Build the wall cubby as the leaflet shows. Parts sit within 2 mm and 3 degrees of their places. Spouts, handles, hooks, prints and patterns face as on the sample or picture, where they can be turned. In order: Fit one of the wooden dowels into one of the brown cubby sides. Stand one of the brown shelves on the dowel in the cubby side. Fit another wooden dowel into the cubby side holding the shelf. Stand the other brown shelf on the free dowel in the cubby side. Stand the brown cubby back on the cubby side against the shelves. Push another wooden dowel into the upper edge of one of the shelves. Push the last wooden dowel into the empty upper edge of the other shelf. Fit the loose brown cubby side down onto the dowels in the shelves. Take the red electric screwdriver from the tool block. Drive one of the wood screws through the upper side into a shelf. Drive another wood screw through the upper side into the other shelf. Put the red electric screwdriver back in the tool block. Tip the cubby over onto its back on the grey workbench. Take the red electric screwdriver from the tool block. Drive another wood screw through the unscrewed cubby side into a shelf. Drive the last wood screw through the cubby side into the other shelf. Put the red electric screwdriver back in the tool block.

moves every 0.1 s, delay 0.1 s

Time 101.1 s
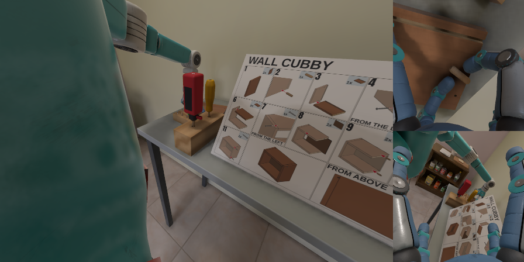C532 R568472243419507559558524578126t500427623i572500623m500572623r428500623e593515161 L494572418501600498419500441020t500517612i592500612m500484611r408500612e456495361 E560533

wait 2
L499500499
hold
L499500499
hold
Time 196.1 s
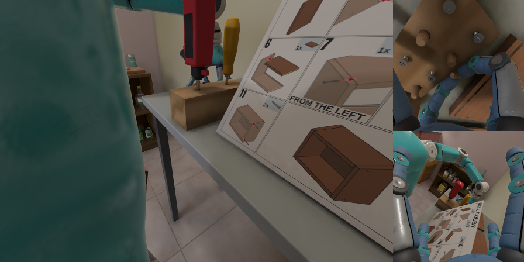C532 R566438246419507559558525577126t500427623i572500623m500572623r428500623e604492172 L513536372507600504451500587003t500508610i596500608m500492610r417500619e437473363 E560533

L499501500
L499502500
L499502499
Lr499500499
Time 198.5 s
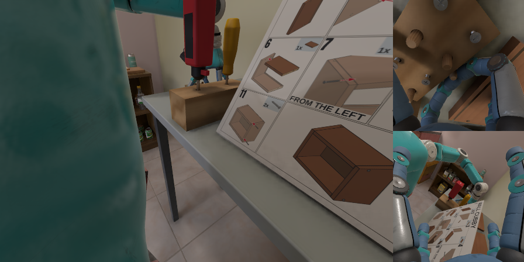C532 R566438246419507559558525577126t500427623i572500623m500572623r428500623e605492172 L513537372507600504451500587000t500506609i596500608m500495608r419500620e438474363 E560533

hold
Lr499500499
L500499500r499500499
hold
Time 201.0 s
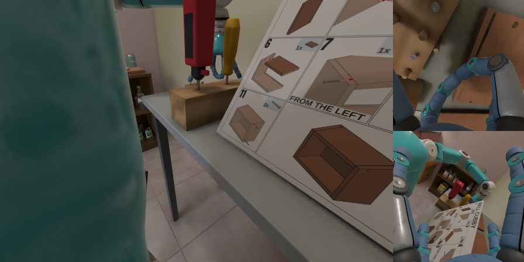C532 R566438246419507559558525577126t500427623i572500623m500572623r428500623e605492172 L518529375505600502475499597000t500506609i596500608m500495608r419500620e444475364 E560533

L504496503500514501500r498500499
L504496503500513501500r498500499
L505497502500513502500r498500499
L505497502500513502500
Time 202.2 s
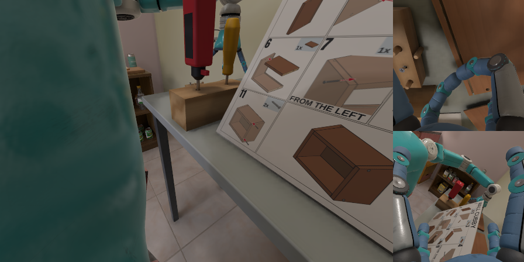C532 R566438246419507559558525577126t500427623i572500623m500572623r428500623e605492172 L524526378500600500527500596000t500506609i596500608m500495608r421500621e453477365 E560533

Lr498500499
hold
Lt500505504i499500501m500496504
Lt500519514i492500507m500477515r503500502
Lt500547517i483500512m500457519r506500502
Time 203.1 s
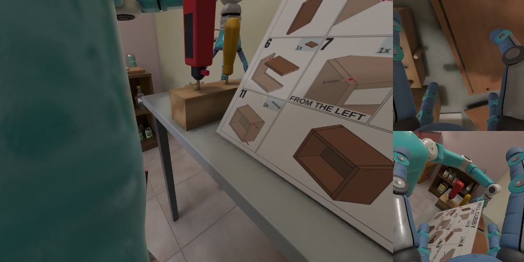C532 R566438246419507559558525577126t500427623i572500623m500572623r428500623e604492172 L524526378500600500527500596119t500567625i574500622m500435626r427500623e453477365 E560533

Lt500506498
hold
hold
hold
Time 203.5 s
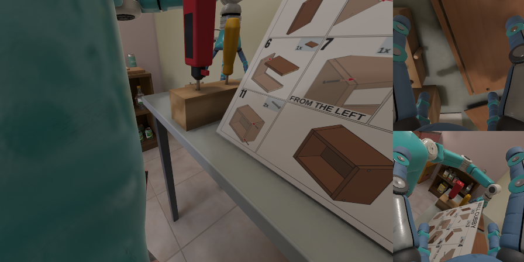C532 R566438246419507559558525577126t500427623i572500623m500572623r428500623e604492172 L524526378500600500527500596126t500573623i573500623m500428623r428500623e453477365 E560533

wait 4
L499506499
L499514499e499501500
L499517499e500503500
L499514499e497507499
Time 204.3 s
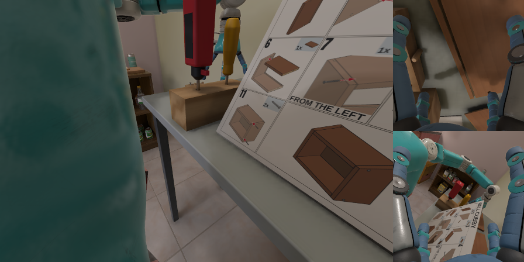C532 R566438246419507559558525577126t500427623i572500623m500572623r428500623e605492172 L524530378500600500527501596126t500573623i573500623m500428623r428500623e453478365 E560533

L497509498e496505499
L495504497
L494500497
L495499497
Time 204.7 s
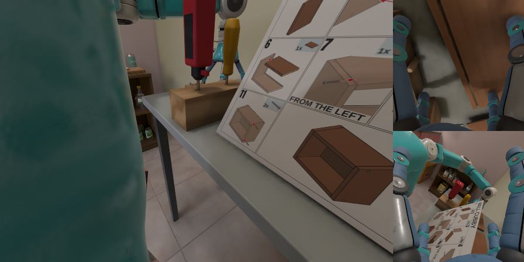C532 R566438246419507559558525577126t500427623i572500623m500572623r428500623e604492172 L522535377500600500527500596126t500573623i572500623m500428624r428500623e451479365 E560533

L495498497
L495498497
L495499497
L495499497
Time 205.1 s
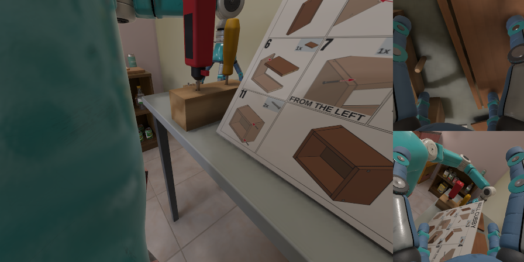C532 R566438246419507559558525577126t500427623i572500623m500572623r428500623e604492172 L521534376500600500527500596126t500573623i572500623m500428624r428500623e449479365 E560533

L495499497
L495498497
L495498497
L495498497
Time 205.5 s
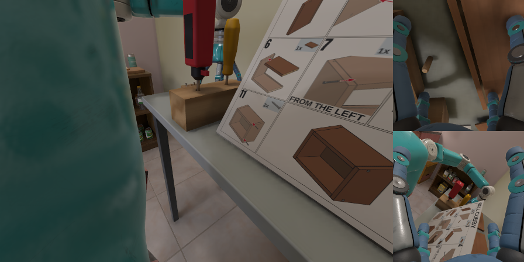C532 R566438246419507559558525577126t500427623i572500623m500572623r428500623e604492172 L519534375500600500527500596126t500573623i572500623m500428624r428500623e447478364 E560533

L495499497
L495499498
hold
hold
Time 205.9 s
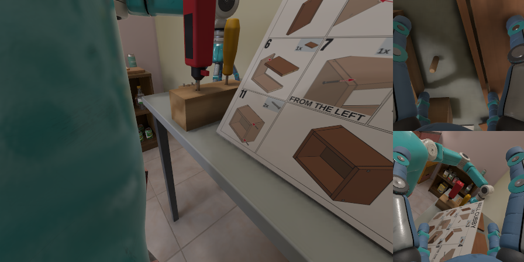C532 R566438246419507559558525577126t500427623i572500623m500572623r428500623e604492172 L517535374500600500527500596126t500573623i572500623m500428624r428500623e445477364 E560533

hold
L501493500
L502488501
L501483500
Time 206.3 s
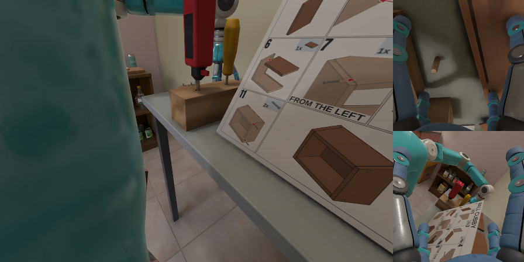C532 R566438246419507559558525577126t500427623i572500623m500572623r428500623e604492172 L518533374500600499527501596126t500573623i572500623m500428624r428500623e446476364 E560533

L498480499
L493481496
L487486494
L483492492
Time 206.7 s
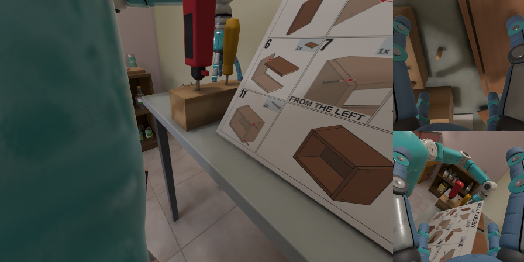C532 R566438246419507559558525577126t500427623i572500623m500572623r428500623e604492172 L516526374500600500527500596126t500573623i572500623m500428624r428500623e443472364 E560533

L483495492
L489497495
hold
hold
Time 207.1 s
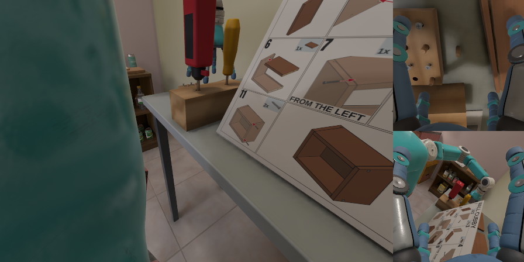C532 R566438246419507559558525577126t500427623i572500623m500572623r428500623e605492172 L510524371500600500527500596126t500573623i572500623m500428624r428500623e439469363 E560533

hold
Lt500496500i495500500m500504500r504500500
Lt500488500i488500500m500511500r512500500
Lt500488500i488500500
Lt500490500i489500500m500510499r510500499
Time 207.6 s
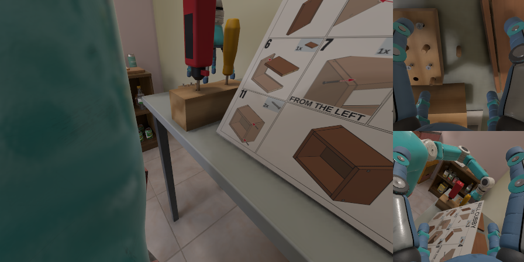C532 R566438246419507559558525577126t500427623i572500623m500572623r428500623e604492172 L511524371500600500527501596117t500565624i564500624m500435624r435500624e439469363 E560533

Lt500493500i489500500m500509499r510500499
Lt500494500i489500500m500510500r511500500
Lt500495500i489500500m500511500r512500500
Lt500494500i489500500m500512500r512500500
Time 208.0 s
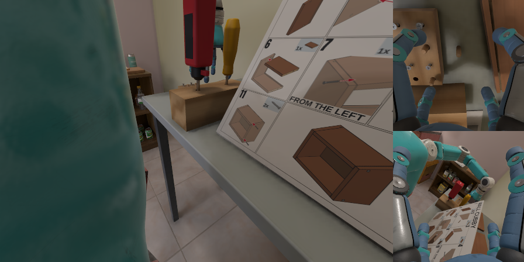C532 R566438246419507559558525577126t500427623i572500623m500572623r428500623e604492172 L511524371500600500527501596093t500555624i550500623m500448623r449500623e439469363 E560533

Lt500493500i488500500m500511500r512500500
Lt500492500i488500500m500511500r512500500
Lt500492500i488500500m500512500r512500500
Lt500492500i488500500m500512500r512500500
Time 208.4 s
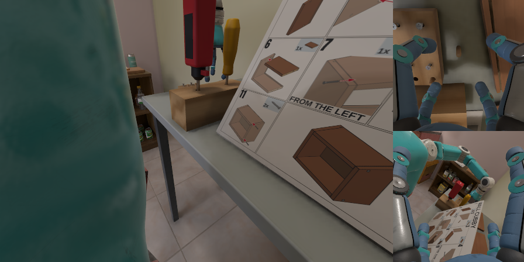C532 R566438246419507559558525577126t500427623i572500623m500572623r428500623e604492172 L511524371500600500527501596072t500546624i537500623m500461624r463500623e439469363 E560533

Lt500491500i487500500m500513500r512500500
Lt500488500i487500500m500513500r513500500
Lt500487500i487500500m500513500r513500500
Lt500487500i494500500m500512500r506500500
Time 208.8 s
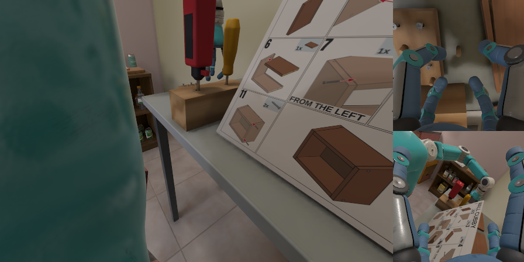C532 R566438246419507559558525577126t500427623i572500623m500572623r428500623e604492172 L511524371500600499527501596045t500533624i523500624m500475624r477500624e439469363 E560533

Lt500486499i494500499m500506499r506500499
Lt500491499i497500499r503500499
Lt500492496i486500494m500513494r515500494
Lt500497500i498500500m500502500r502500500
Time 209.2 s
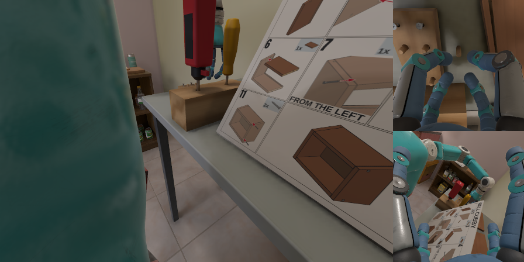C532 R566438246419507559558525577126t500427623i572500623m500572623r428500623e604492172 L511524371500600500527501596026t500521623i518500623m500482623r482500623e439469363 E560533

Lt500495498i494500497m500506497r506500497
Lt500488494i485500491m500515491r514500491
Lt500500501i502500501m500498501r498500501
Lt500497499i494500498m500506498r506500498
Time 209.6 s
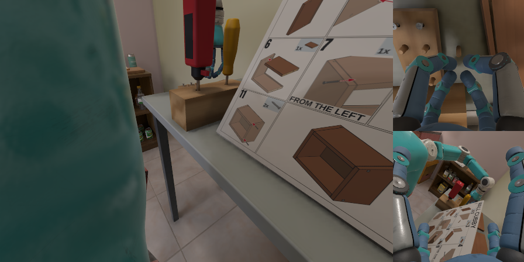C532 R566438246419507559558525577126t500427623i572500623m500572623r428500623e604492172 L511524371500600500527501596006t500511619i507500618m500492618r493500618e439469363 E560533

Lt500505504i510500505m500491505r490500505
Lt500499500i499500500m500501500r501500500
Lt500503502i508500503m500492503r492500503
Lm500495502r495500502
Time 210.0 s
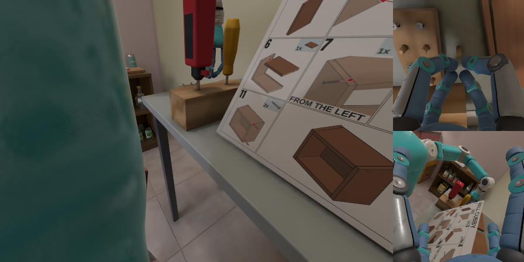C532 R566438246419507559558525577126t500427623i572500623m500572623r428500623e604492172 L511524371500600500527501596013t500514621i511500621m500488621r489500621e439469363 E560533

hold
L499500499t500501501
L499507500
L499515501
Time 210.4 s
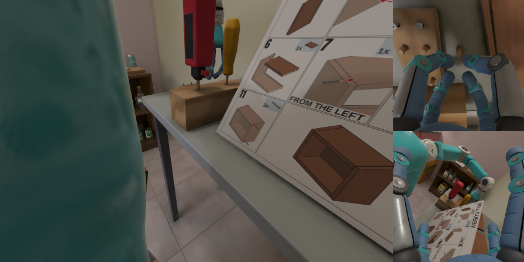C532 R566438246419507559558525577126t500427623i572500623m500572623r428500623e604492172 L510526371500600500527500596020t500517623i516500623m500484623r484500623e439469363 E560533

L499517500
L499514500
L500511500
L500510500
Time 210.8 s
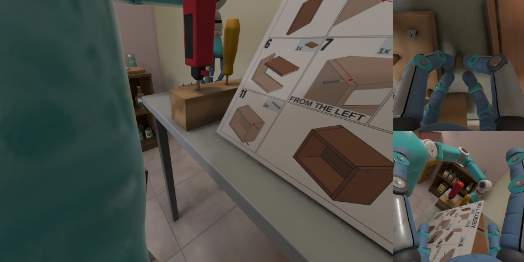C532 R566438246419507559558525577126t500427623i572500623m500572623r428500623e604492172 L510533371500600500527500596020t500517623i516500623m500484623r484500623e439472363 E560533

L499506499
hold
hold
hold
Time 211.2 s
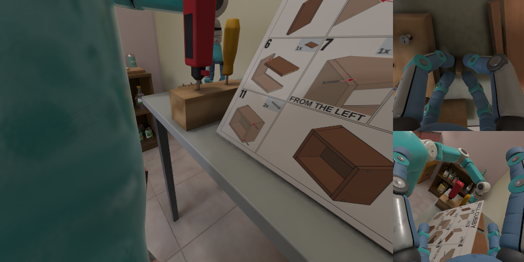C532 R566438246419507559558525577126t500427623i572500623m500572623r428500623e604492172 L510535371500600499527501596020t500517623i516500623m500484623r484500623e439473363 E560533

Lt500496500i497500500m500504500r503500500
Lt500495500m500505500r504500500
Lt500495500i496500500m500505500
Lt500495500i496500500m500505500r504500500
Lt500495500i496500500m500505500r504500500
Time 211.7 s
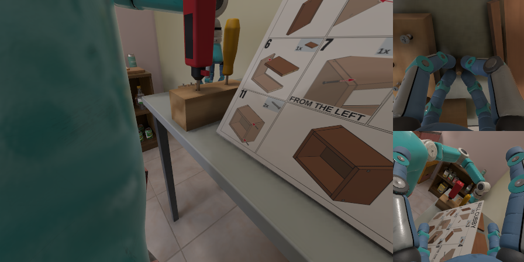C532 R566438246419507559558525577126t500427623i572500623m500572623r428500623e604492172 L510534371500600499527501596011t500512623i513500623m500488623r487500623e439473363 E560533

Lt500495500i496500500m500505500r504500500
Lt500495500i496500500m500506500r505500500
Lt500500499i496500500m500501499r501500500
Lt500501499i495500500r499500500
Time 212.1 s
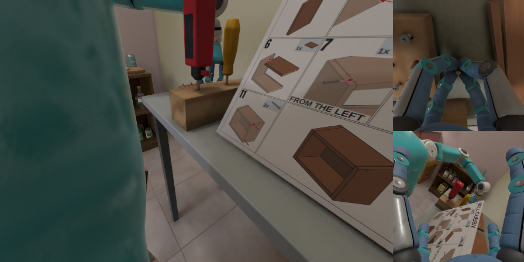C532 R566438246419507559558525577126t500427623i572500623m500572623r428500623e604492172 L510534371500600500527500596005t500508624i509500623m500490625r490500624e439473363 E560533

Lt500499499i498500500m500503498r502500499
Lt500486493i486500491m500519490r517500490
Lt500478487i475500480m500530479r529500480
Lt500478485i473500478m500531476r529500478
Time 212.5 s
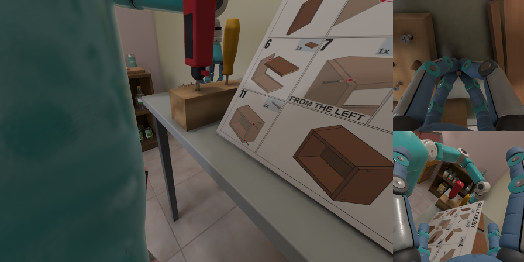C532 R566438246419507559558525577126t500427623i572500623m500572623r428500623e604492172 L510534371500600499527501596001t500506623i506500622m500492624r490500623e439473363 E560533

Lt500480486i475500480
Li476500481m500531476r529500478
Li477500482
hold
L500497500
L500486500
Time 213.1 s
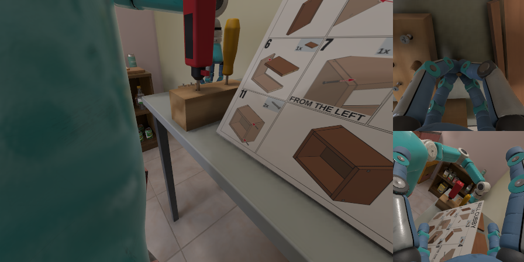C532 R566438246419507559558525577126t500427623i572500623m500572623r428500623e604492172 L510534371500600499527501596001t500506623i505500622m500492624r490500623e439473363 E560533

L500475500
L499469499
L499467499
L499469499
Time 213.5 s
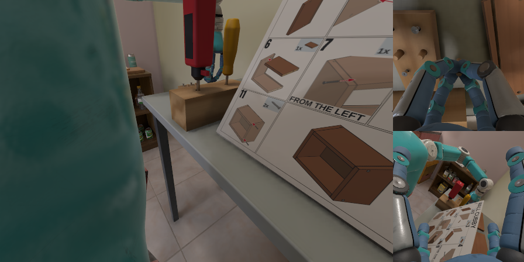C532 R566438246419507559558525577126t500427623i572500623m500572623r428500623e604492172 L510523371500600500527500596001t500506623i505500622m500492624r490500623e438468363 E560533

L499474500i478499483m500531475r529499478
L499484500
hold
hold
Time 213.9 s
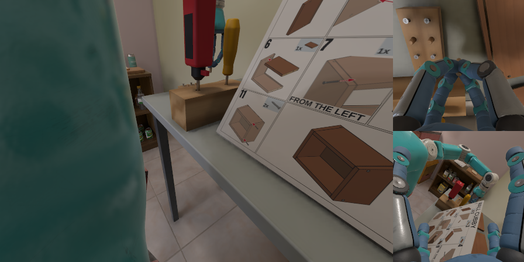C532 R566438246419507559558525577126t500427623i572500623m500572623r428500623e604492172 L510516371500600500527500596001t500506623i505500622m500492624r490500623e439466363 E560533

hold
L503501512
L506503526i478499484r530499478
L508504536
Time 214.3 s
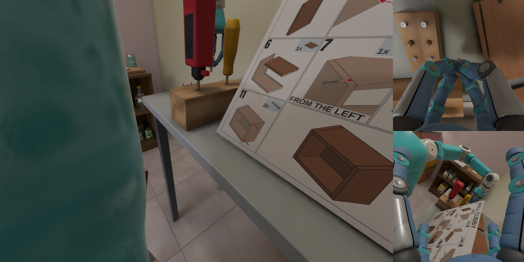C532 R566438246419507559558525577126t500427623i572500623m500572623r428500623e605492172 L512516377500600499527501596001t500506623i505500622m500492624r490500623e441468363 E560533

L509505538i478499484r530499477
L508509534t500480486i478499484r529499477
L507513528i478499484m499532474r529499477
L505515522i478499484m499532474r529499477
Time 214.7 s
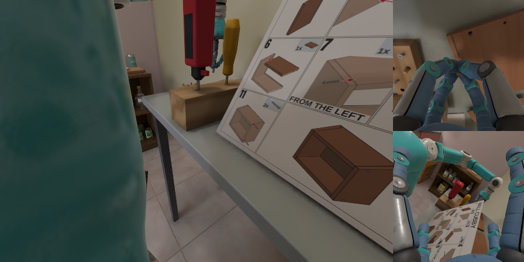C532 R566438246419507559559525577126t500427623i572500623m500572623r428500623e604492172 L516521392500600499527501596001t500506623i506500622m500492624r491500623e449474365 E560533

L503514515i479498484m499532474r529499477
L501508508i479498484m499532474r529499477
Li479498484m499532474r529498477
Li479498485m499532474r529498478
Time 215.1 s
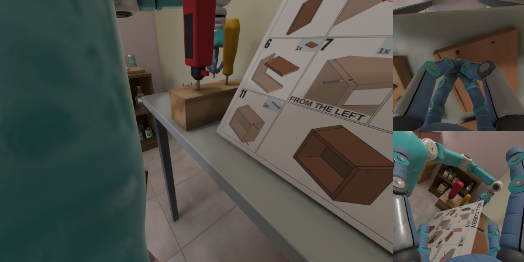C532 R566438246419507559559525577126t500427623i572500623m500572623r428500623e604492172 L517525396500600499527501596001t500506623i506500622m500492624r491500623e452476365 E560533

Li479498485m499532474r529498477
Li479498485m499532474r529498477
Li479498485m499532474r529498477
L499501499i479498485m499532474r529498477
L499505498i479498485r529498477
L498507498i479498485m499532473r529498477
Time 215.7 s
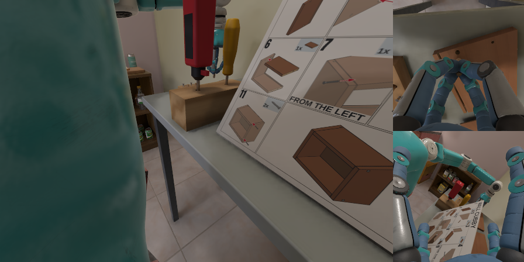C532 R566438246419507559558525577126t500427623i572500623m500572623r428500623e604492172 L517526396500600500527500596001t500506623i506500622m500492624r491500623e451476365 E560533

L499507499i479498485m499532473r529498477
L499506500i480498485m499532473r529498477
L499506500i480498486m499532473r529498477
L499507500i480498486m499532473r529498477
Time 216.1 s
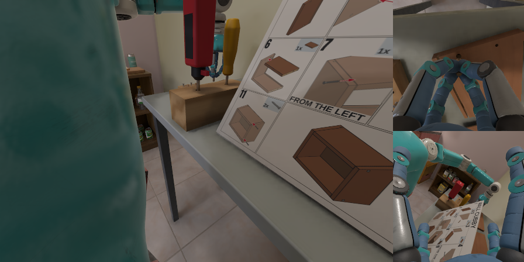C532 R566438246419507559558525577126t500427623i572500623m500572623r428500623e604492172 L516529396500600500527500596001t500506623i506500622m500492623r491500623e451478365 E560533

L500507499i480497486m499532473r529498477
L500504499i480497486m499532473r529498477
L499501499i480497486m499532474r529498478
L499501500t500477483i476497482m499535469r532498473
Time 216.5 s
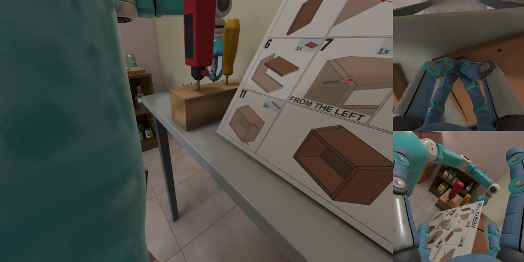C532 R566438246419507559558525577126t500427623i572500623m500572623r428500623e604492172 L517532396500600500527500596001t500506623i506500622m500492623r491500623e451479365 E560533

Lt500475481i473498479m499537465r535498470
Lt500473478i471498475m499539460r537498465
L499502500i471498475m499539460r537498465
L499505500i471498476m499539461r537498465
L499507499i472497476m499539461r537498466
L499508499i472497476m499539461r537498466
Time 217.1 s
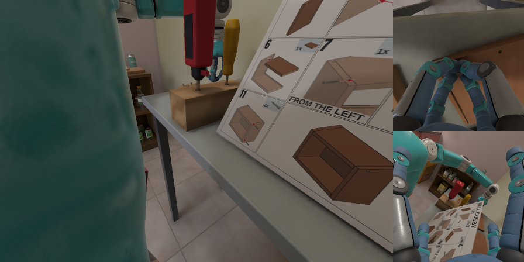C532 R566438246419507559558525577126t500427623i572500623m500572623r428500623e605492172 L517533396501600500527500596000t500506623i505500622m500492623r491500623e451479365 E560533

L499510500i472497476r537498465
L499512500i472497477m499539461r537498466
L500511499i472497477r537498466
L499511499500500501500t500474479i468500469m500538465r536500467
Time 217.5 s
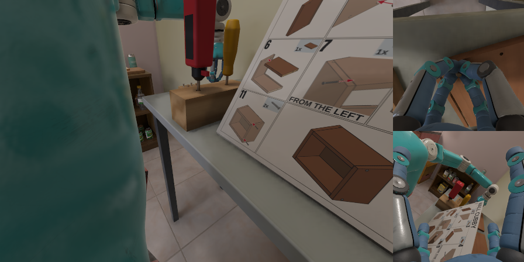C532 R566438246419507559559524577126t500427623i572500623m500572623r428500623e605492173 L517534396501600500527500596000t500506622i505500622m500492623r491500623e451480365 E560533

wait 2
L500512499
L500514499
L500516499
L500518499
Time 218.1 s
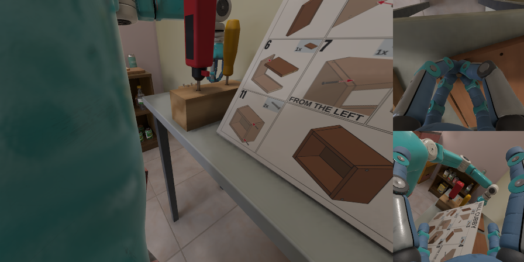C532 R566438246419507559559524577126t500427623i572500623m500572623r428500623e605492173 L517534396501600501526499596000t500505622i505500621m500492623r491500622e451480365 E560533

Le502505500
hold
L500518499
hold
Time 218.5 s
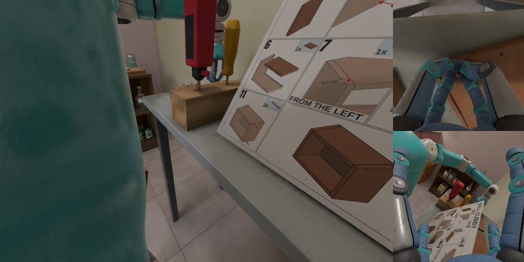C532 R566438246419507559559524577126t500427623i572500623m500572623r428500623e605492173 L517534396501600501526499596000t500505622i505500621m500492623r491500622e451479366 E560533

L500517499t500480486i474500479m500531476r530500478
L500512499499500501500t500493496i490500494m500512494r512500494
L500507499t500501500i501500500m500499500r499500500
L500503500500500500500t500502500i502500500m500498500r498500500
L500500500t500503500i502500500m500497500r497500500
L500498500t500504500i503500500m500497500r497500500
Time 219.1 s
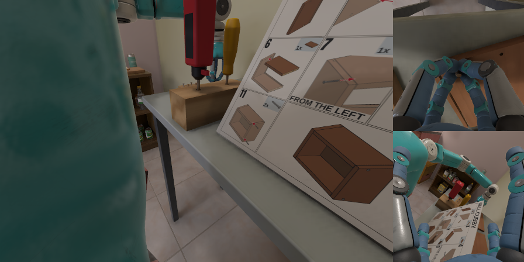C532 R566438246419507559558525577126t500427623i572500623m500572623r428500623e605492172 L517534396501600500526499596006t500508623i508500622m500489624r488500623e450479365 E560533

L500497499t500510500i510500501m500491499r491500500
Li510500501m500493499r493500500
Li508500501r496500500
L499496500m500498500
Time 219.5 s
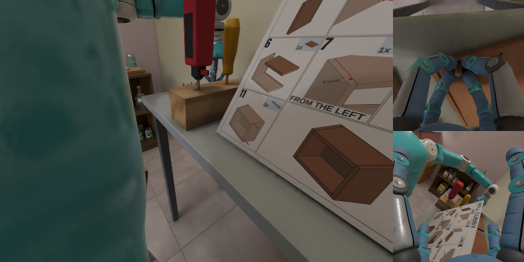C532 R566438246419507559558525577126t500427623i572500623m500572623r428500623e605492172 L517534396501600501526499596022t500517623i516500623m500482623r482500623e450479365 E560533

L499486500
L499474498501500499500
L502467490503500495500
L504465482505500491500
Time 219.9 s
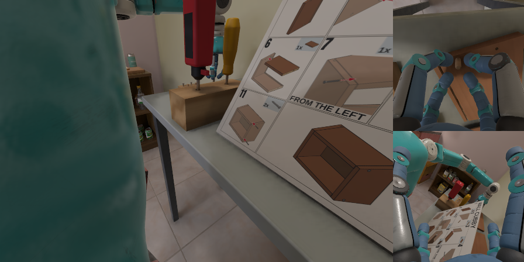C532 R566438246419507559558525577126t500427623i572500623m500572623r428500623e604492172 L517526395503600502526497596023t500518623i518500623m500482623r482500623e448475365 E560533

L507468475507500488500
L509471471508500485500
L510472468509499484500
L510472467509499484500
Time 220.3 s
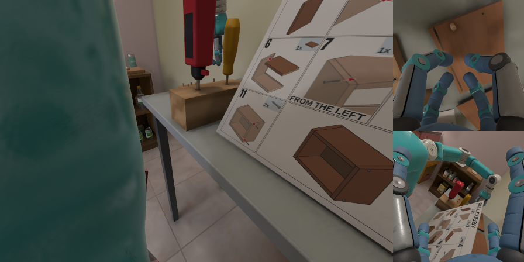C532 R566438246419507559558525577126t500427623i572500623m500572623r428500623e605492172 L521512383525596515523479595023t500518623i518500623m500482623r482500623e437466362 E560533

L510473468509500484500e478472489
L510475470508500484500
L508479475507500487500
L505485481505501491500
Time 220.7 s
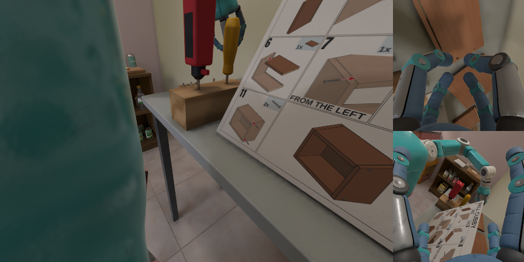C532 R566438246419507559558525577126t500427623i572500623m500572623r428500623e605492173 L526501370545585527516463592023t500518623i518500623m500482623r482500623e430455358 E560533

L503492490
L501497497500500498500
hold
hold
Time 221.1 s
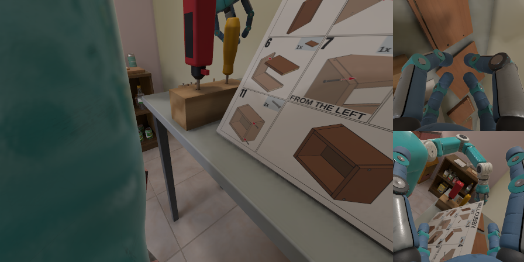C532 R566438246419507559558525577126t500427623i572500623m500572623r428500623e605492172 L527499368549583528515461591023t500518623i518500623m500482623r482500623e429453357 E560533

L499498500
R499496500e499498500 L499495500e500499501
R499491499e499493501 L499491500e500496501
R499486499e498488501 L499486500e500491501
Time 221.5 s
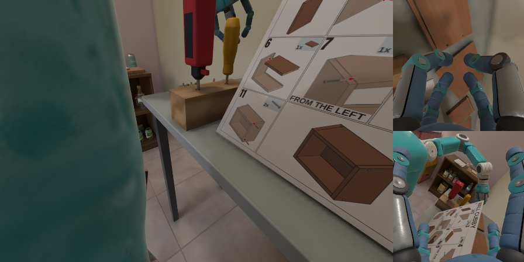C532 R566438246419507559558525577126t500427623i572500623m500572623r428500623e604492173 L527499368549583528515461591023t500518623i518500623m500482623r482500623e429454357 E560533

R499481499e498483501 L499481500e501486501
R499476499e498479501 L499476500e501484501
R499473500e499476502 L499473499e501483501
R499474500e499477502 L499474499e501483501
